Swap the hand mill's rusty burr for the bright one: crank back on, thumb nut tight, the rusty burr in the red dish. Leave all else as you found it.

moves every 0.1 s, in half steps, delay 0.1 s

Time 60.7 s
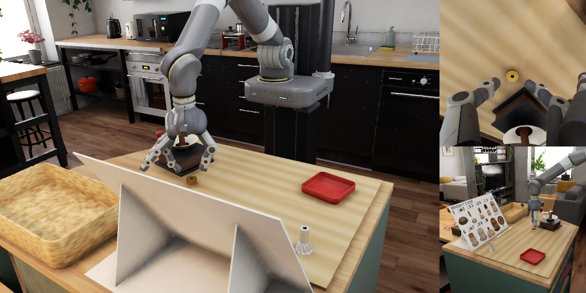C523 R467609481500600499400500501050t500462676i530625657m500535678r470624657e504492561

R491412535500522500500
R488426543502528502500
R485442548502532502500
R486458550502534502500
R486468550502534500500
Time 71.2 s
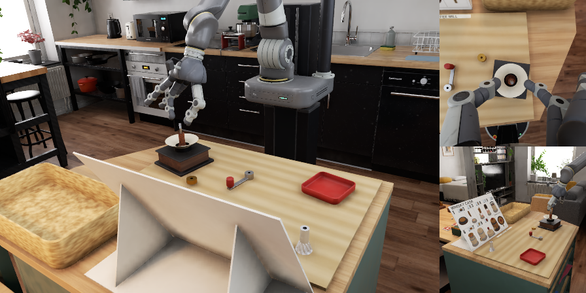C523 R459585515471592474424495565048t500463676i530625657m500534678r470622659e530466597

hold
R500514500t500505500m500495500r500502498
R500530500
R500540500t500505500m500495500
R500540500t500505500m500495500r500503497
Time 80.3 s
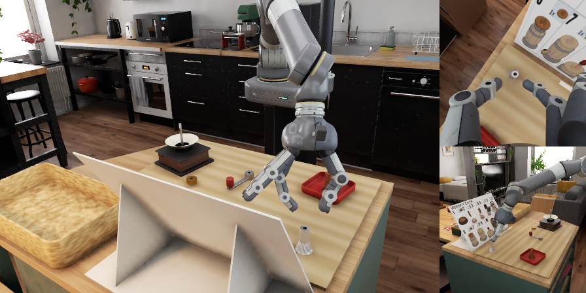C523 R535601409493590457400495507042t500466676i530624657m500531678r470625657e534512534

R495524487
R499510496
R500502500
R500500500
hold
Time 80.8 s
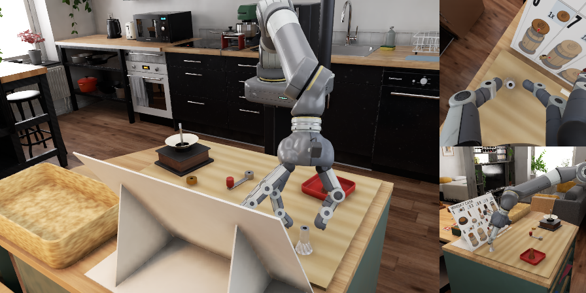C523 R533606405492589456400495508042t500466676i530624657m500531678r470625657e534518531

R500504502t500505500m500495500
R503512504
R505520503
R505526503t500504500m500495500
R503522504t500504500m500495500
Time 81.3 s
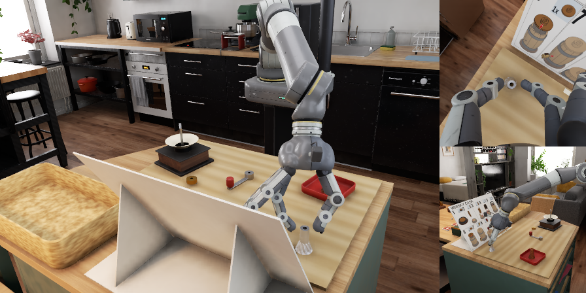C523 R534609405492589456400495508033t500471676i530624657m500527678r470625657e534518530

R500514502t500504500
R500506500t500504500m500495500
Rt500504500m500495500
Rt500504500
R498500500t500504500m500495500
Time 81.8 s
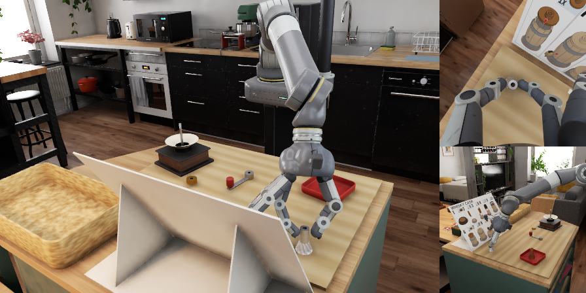C523 R534612405492589456400495508020t500476676i530624657m500519678r470625657e534519530

Rt500504500m500495500
Rt500504500m500495500
Rt500502499m500496498
Rt500508497i500497503m500487494r500495505
Rt500514494i500493506m500478489r500493506
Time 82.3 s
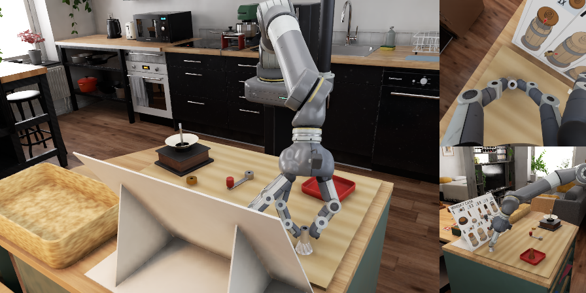C523 R534612405492589456400495508015t500479676i530624657m500517679r470625657e534519530

Rt500515494i500491508m500477489r500493506
Rt500515494i500492506r500492506
R497488507500502500500i500492506r500492506
R489468517500504500500i500493505r500492506
R475454536500508500500r500492505
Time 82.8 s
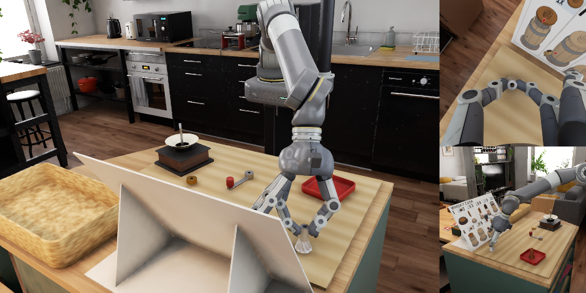C523 R533611406492589456401495509012t500480675i530610669m500515677r470613666e534519530

R459454557500514500500r500492505e482428544
R450458573500516500500e482422553
R446462578500518500500i500502499m500478490r500493504e489426555
R447466580502518500500e493434555
R448468578502520500500e497438554
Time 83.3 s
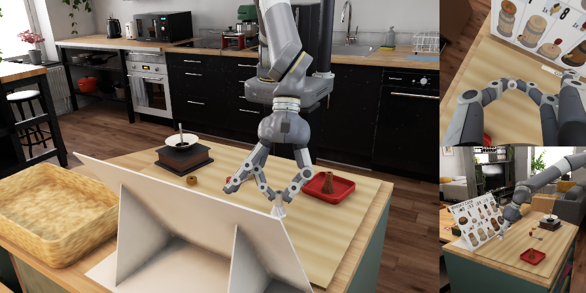C523 R521599424485589457403495523012t500480675i530607671m500515677r470603673e531500543

R446468578502520500500r500496502e499444555
R445468581502518502500e499450555
R445470581502520502500
R445470579502520500500
R446470578502520500500
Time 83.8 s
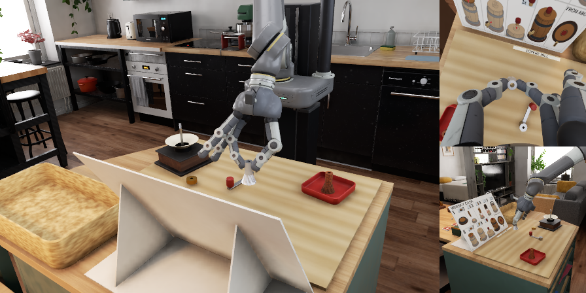C523 R507592444478589460408495538012t500480675i530608670m500515677r470598675e531484559

R445470581502520500500t500515494r500498500
R447472580502520500500
R445472581502520500500
R445472579502518502500r500498501
R445472579502518502500
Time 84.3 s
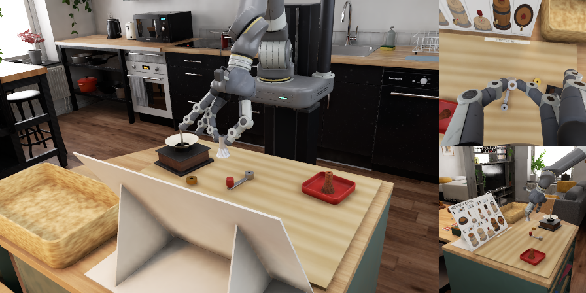C523 R492584466472589465417495555012t500480675i530608670m500515677r470596675e532474575

R445474581502520500500
R445476581502520500500
R445476581500520500500
R445476581500520500500
R445478579502520500500
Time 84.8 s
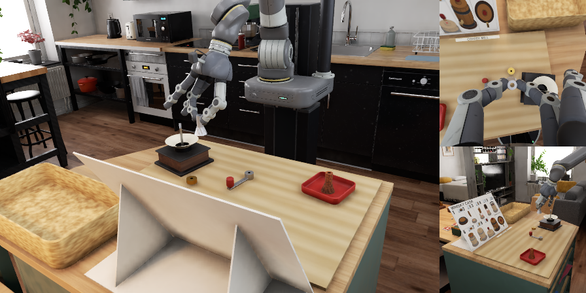C523 R475576491465589471429496571012t500480675i530608670m500515677r470594677e534468589

R445482579502520500500
R448488576502518500500
R453492569502516502500
R464504552500514502500
R480520531500508500500
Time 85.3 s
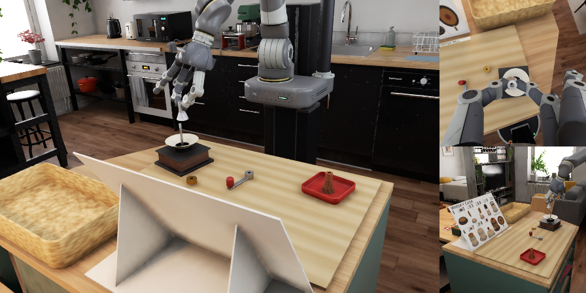C523 R461573511461589478442495581012t500480675i530608670m500515677r470594677e535465600

R489520515502504500500
R495510505
hold
hold
hold
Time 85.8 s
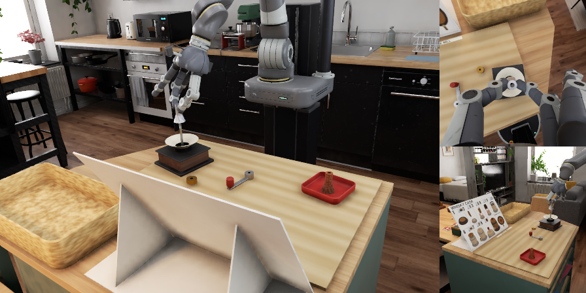C523 R459576514460589479444495583012t500480675i530608670m500515677r470594677e535465600

R500500500504502501500
R500500500513504502500
R500502498513504502500
R500504498
R500508502502502500500
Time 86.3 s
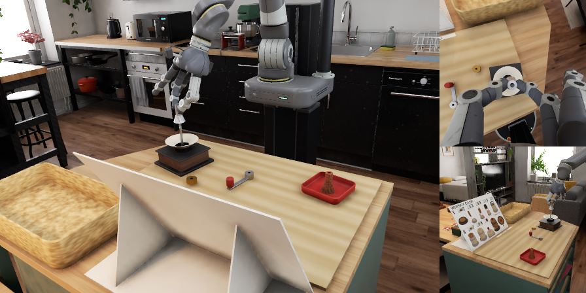C523 R459577514459590486447488584012t500480675i530608670m500515677r470594677e534466597

R500508502
R500508498
R502510500
R502514500
R500498500
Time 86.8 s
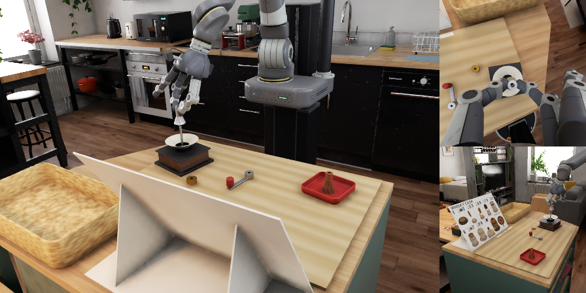C523 R459578514459590487447488584011t500481675i530608670m500515677r470594677e534466595

hold
hold
hold
hold
hold
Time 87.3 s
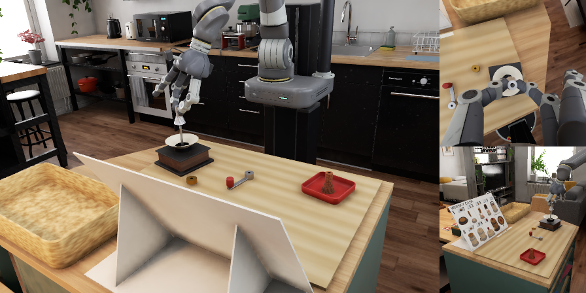C523 R459578514459590487447488584012t500480675i530608670m500515677r470594677e534466596

hold
R500504500
hold
R500504502
R500506500
hold
R500502500
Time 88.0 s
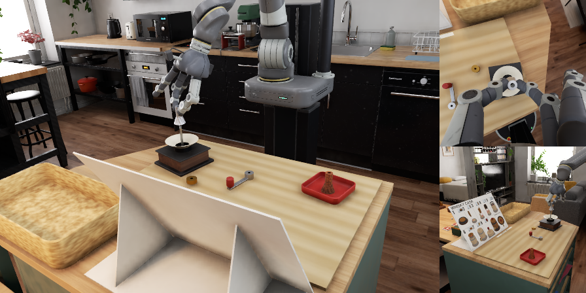C523 R459578514459590487447488584011t500480675i530608670m500515677r470594677e534466596

hold
R498502500
R498500502
R501500504
R502502502
R500504500
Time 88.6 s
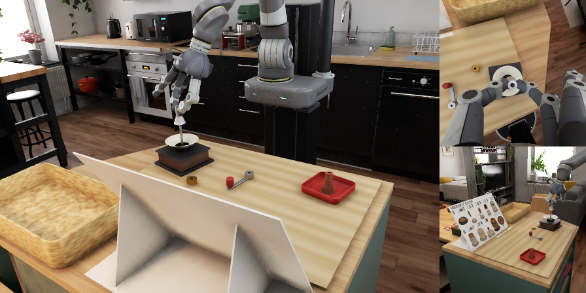C523 R459578514459590487447488584011t500480675i530608670m500515677r470594677e534466596

R500506500
R500506500
R500504500
R500502498
R502502498
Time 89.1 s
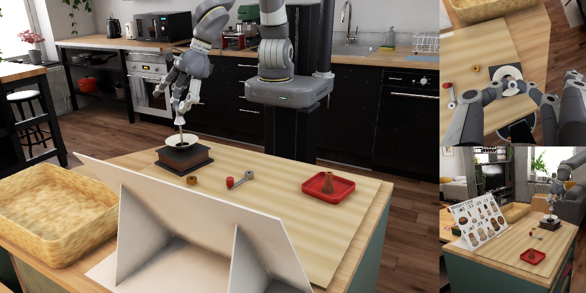C523 R459578514459590487447488584011t500481675i530608670m500515677r470594677e534466596

hold
R500500498
R499500496
R499500496
R498498498
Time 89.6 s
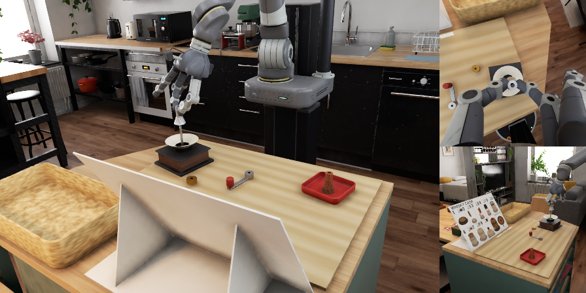C523 R459578514459590487447488584011t500480675i530608670m500515677r470594677e533466595

R496500501
R496502501
R500504502
R500506500
R498506500
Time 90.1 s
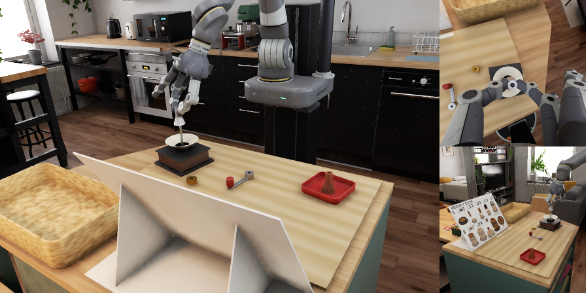C523 R459578514459590487447488584012t500480675i530608670m500515677r470594677e533466595

R498506500
R500506500
R500506500
R500506500500500498500
R500506502
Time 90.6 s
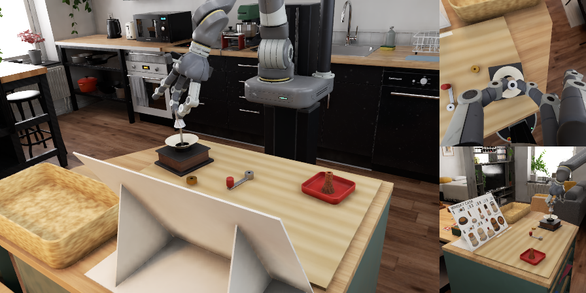C523 R459580514459590487447488584012t500480675i530608670m500515677r470594677e533467594

R500506500
R500506500
R500506500
R500506502
R500506502
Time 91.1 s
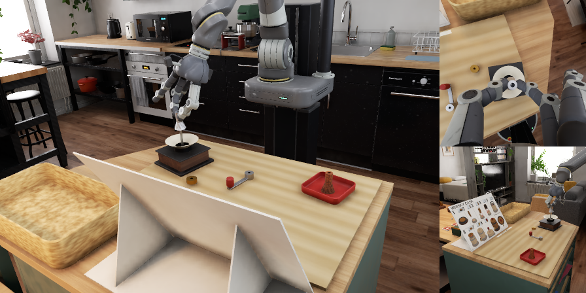C523 R459582514460591487447489584012t500480675i530608670m500515677r470594677e532467593

R500506500
R500506500
R500506500
R500506500
R498508500
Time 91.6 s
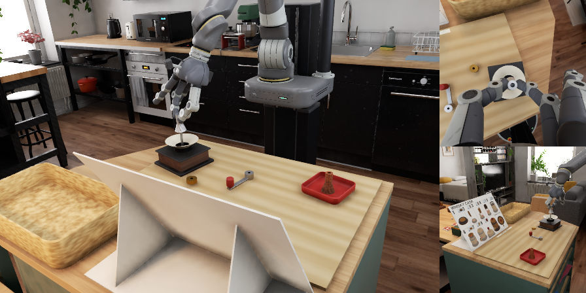C523 R459584514460591487447489584012t500480675i530608670m500515677r470594677e532467592

R498508500500500498500
R500506500
R500504500
R500506500
hold
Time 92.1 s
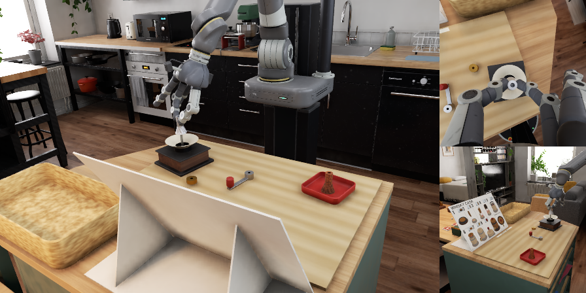C523 R459586514461591486447490584012t500480675i530608670m500515677r470594677e531467591

R498504500t500515494m500478491
R500504500
R500506500
R498506500
R498504500
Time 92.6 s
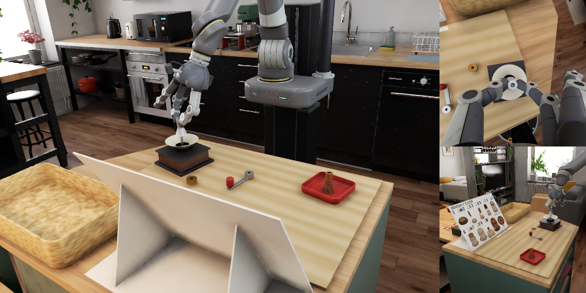C523 R459587514461591487447490584012t500481675i530608670m500515678r470594677e531468591

R500504500
R500506500
hold
R500502500500500498500
R500504500
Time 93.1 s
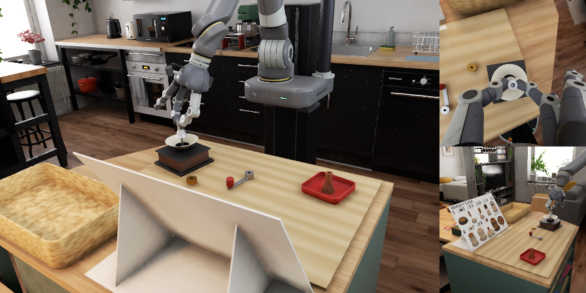C523 R459589514461591487447490584012t500481675i530608670m500515678r470594677e531468590

R500506500
R500506500
R500506500
R500506500
R500506500
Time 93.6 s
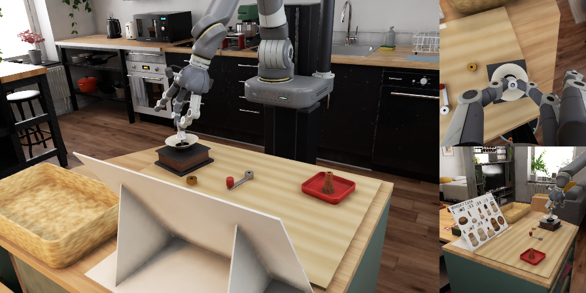C523 R459590514462591486447490584012t500481675i530608670m500515678r470594677e530468589

R500506500502500500500
R500506500
R500506500
R500506500
R500506500
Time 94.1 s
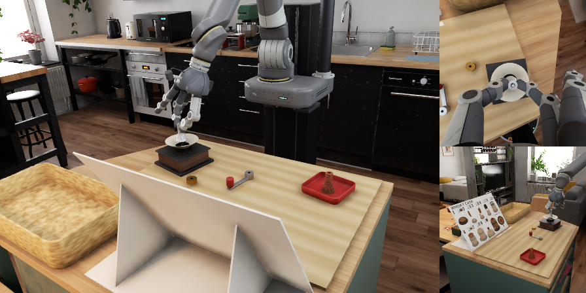C523 R459592514462592487447490584012t500481675i530608670m500516678r470594677e530469588

R500506500
R500506500
R500506500
R500506500
R500506500
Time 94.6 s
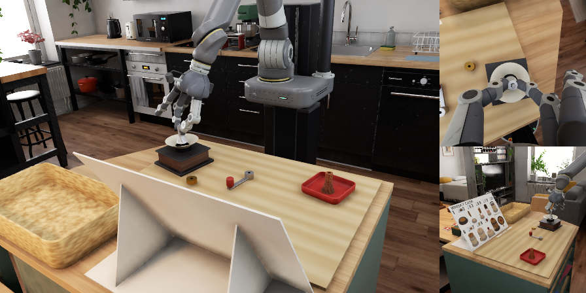C523 R459594514462592487447490584012t500481675i530608670m500516678r470594677e529469587

R500506500
R500506500
R500506500
R500506500
R500506500
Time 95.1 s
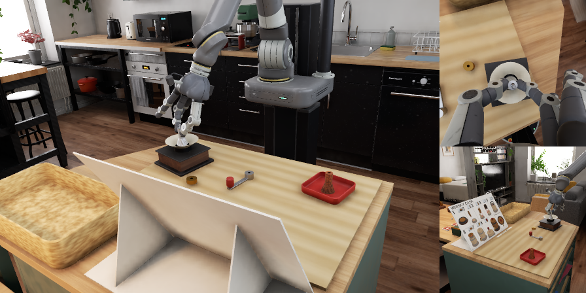C523 R459595514462592487447490584012t500481675i530608670m500516678r470594677e529469586

R500506500
R500506500
R500504500
R500504500
R500504500
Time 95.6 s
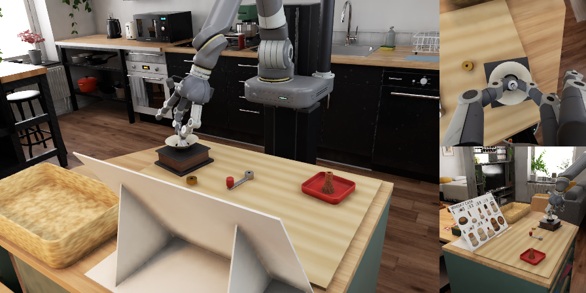C523 R459597514462592487447490584012t500481675i530608670m500516678r470594677e528470585

hold
hold
hold
hold
hold
hold
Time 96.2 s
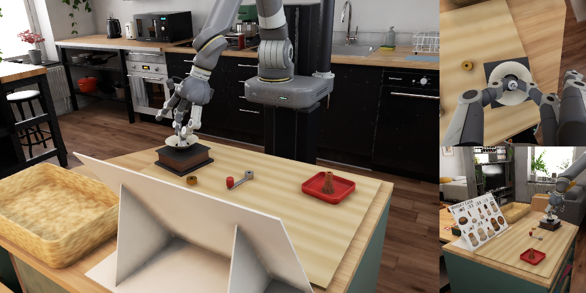C523 R459598514462592487447490584012t500481675i530608670m500516678r470594677e528470585

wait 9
Rt500514494m500477489
hold
hold
R500508500
R500514500
R500512500
hold
hold
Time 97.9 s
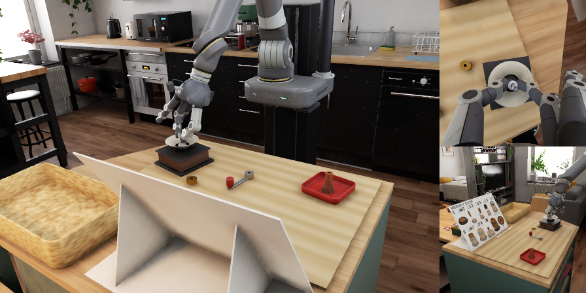C523 R459600514462592487447490584011t500481675i530608670m500516677r470594677e528471583

Rt500507498m500488496
R500502500500498500500t500501500m500499500
Rt500498500m500501500
Rt500497500m500502500
Rt500496500m500503499
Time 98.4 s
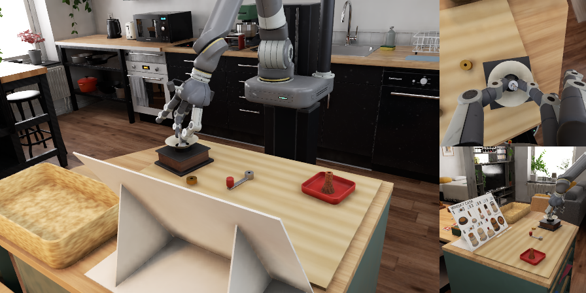C523 R459600514462591487446490584014t500480675i530608670m500518678r470594677e528471584

Rt500491500i500505497m500509499r500509496
Rt500490501i500509494m500513500r500519490
Ri500507495m500510501r500523486
Ri500506495r500519487
Ri500508493m500501500r500512490
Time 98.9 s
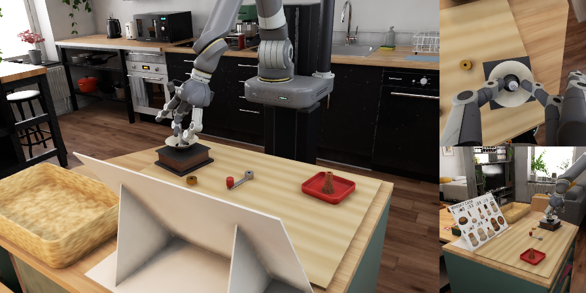C523 R459600514462591487446490584035t500470676i530614666m500529678r470610668e528471583

R500492500t500493500i500505496m500505500r500508493
R500478500i500510491r500505496
R500466502m500505500
R500456500i500505496r500501499
R509444494i500505496
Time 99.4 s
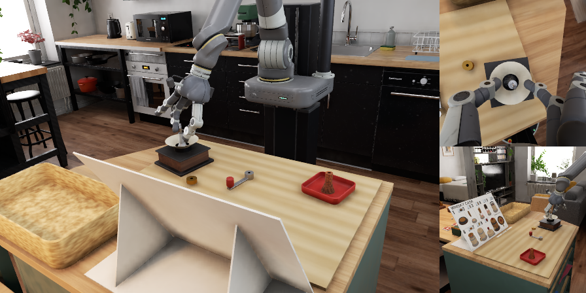C523 R459596514462591487446490584048t500463676i530621660m500534678r470625657e529469586

R525432485503498495500
R547436472506494489500i500501498r500504496
R567454458507492484500i500501499r500505496
R578474450509492484500i500502498
R581486449511492483500i500505496
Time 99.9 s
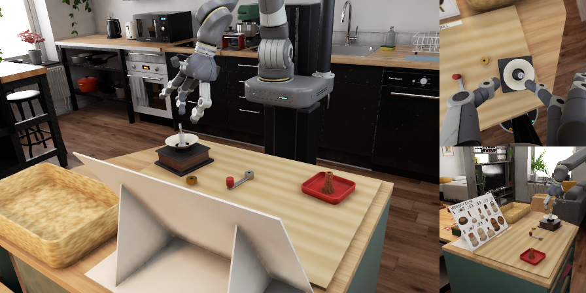C523 R467581510467594488443491582050t500462676i530622659m500536678r470621661e533467592

R582496451511492482500i500504497r500501499
R581504449511492482500i500502498
R579514449509492482500
R578528452509492484500
R571546457509494484500i500502498
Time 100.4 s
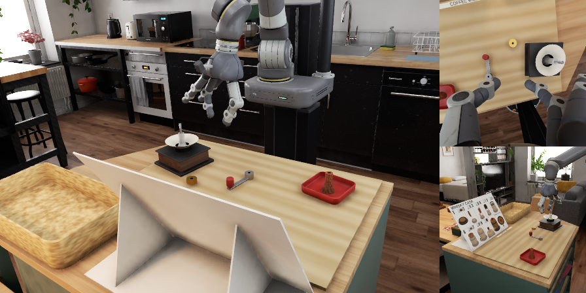C523 R492580494485599496435493576050t500462676i530624658m500536678r470625657e532470582

R560562463507496486500
R545576470504496489500
R532584479503496493500
R522584487501498496500
R513578493
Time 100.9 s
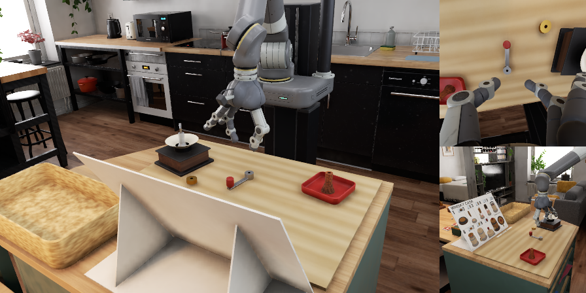C523 R507598485495600502431495572050t500462676i530623659m500536678r470625657e530479567

R505566497500500498500e484522473
R502550500
R500532500
R500512502
hold
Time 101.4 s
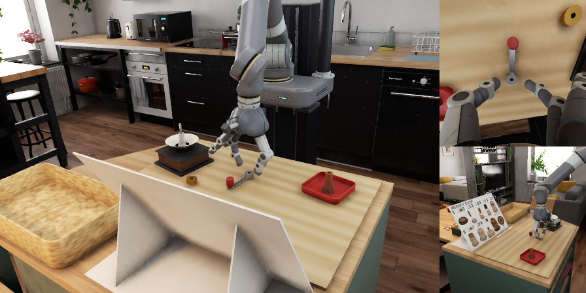C523 R509614484497600503431496572050t500462676i530623659m500536678r470625657e527485559

hold
hold
R500508500500498500500t500505500i500502498m500495500
R500516500
R500520500500498500500t500505500m500495500
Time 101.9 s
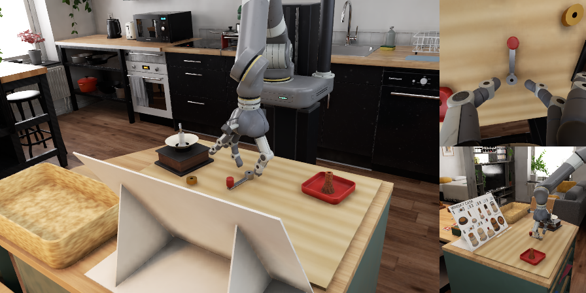C523 R509615484497600503431496572049t500463676i530623659m500535678r470625657e527485559

R502518500500498500500t500504499i500502498m500494498r500499501
R502514500500498500500t500501500m500499500r500500499
R500510500i500504496
Ri500504496r500501499
hold
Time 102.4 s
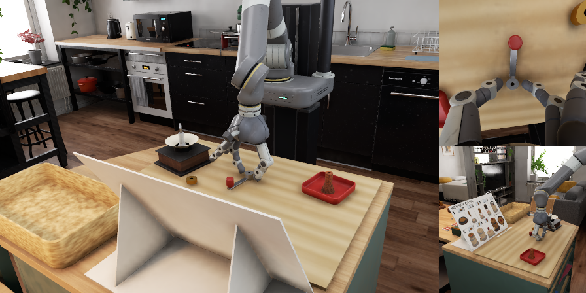C523 R510619484497600503429496571039t500468676i530622660m500529678r470623658e526487556

Ri500504496
hold
Rt500504500i500503497m500496500
R500500500500498500500t500512500m500488500
Rm500488500
Rt500512500m500488500
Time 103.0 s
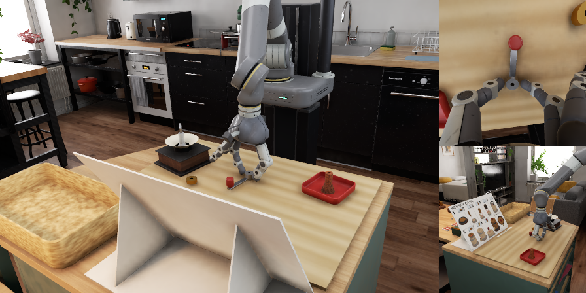C523 R510619484497600503429496570028t500473676i530621660m500524678r470625657e526487556

Rt500504498i500503497m500493497r500499501
Rt500512495i500500499m500478490r500494505
Rt500521490i500497503m500464481r500493506
Rt500525489i500494505m500462480r500493506
Rt500526488i500494505m500462480r500492506
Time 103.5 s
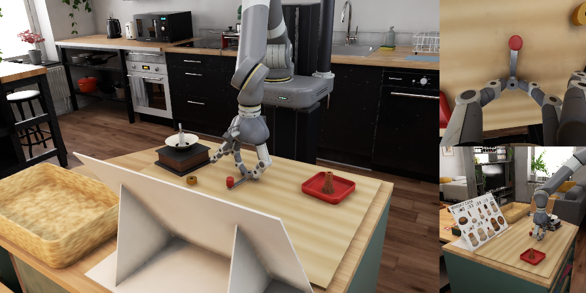C523 R510619484497600503429496570020t500476675i530617664m500520678r470620661e526487556

Ri500493505r500492506
Rt500520492i500493505m500468485r500492506
R500498500t500514495i500493504m500476490r500492505
R500490502497500505500t500511497i500494504m500481493r500492505
R500480502491500508500i500497502r500492505
